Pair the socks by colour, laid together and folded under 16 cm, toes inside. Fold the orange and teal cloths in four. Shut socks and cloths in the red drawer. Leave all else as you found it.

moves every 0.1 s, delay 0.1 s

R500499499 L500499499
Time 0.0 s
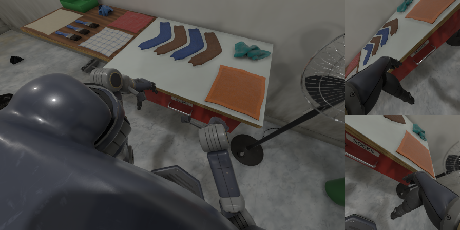C560 R541630302500600500556500583096t515488623i521606624m504606625r487607622l472604602e551626222 L471617338500600500444500417096t515512623i521394624m504394625r487393622l472396602e450626272 E534560

R500497499 L500497499e500498500
R500492499e500492500 L500491499e501492500
R500484499e500484499 L500484499e501484499
R500477499e500479501 L500477498e497479501
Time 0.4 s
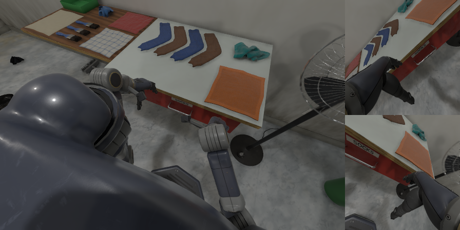C560 R541630302500600500556500583096t515488623i521606624m504606625r487607622l472604602e551627222 L470616338500600500444500417096t515512623i521394624m504394625r487393622l472396602e450626272 E534560

R500472499e500478504 L500472498e491476506
R500474499e500479504 L500473499e492477506
R500478499e500479500 L501478500e499479501
R501480499e500479498 L501480499e502480498
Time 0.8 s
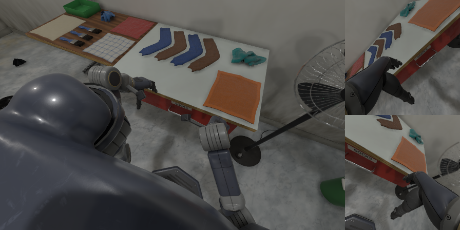C560 R541628302500600500556500583096t515488623i521606624m504606625r487607622l472604602e551627224 L471615338500600500444500417096t515512623i521394624m504394625r487393622l472396602e447626274 E534560

R501479498e500479499 L500479498e501479499
R500479498e500479500 L500478499e500479500
R500481499e500479498 L500480499e503480498
R500486499e501481495 L500486499e511482493
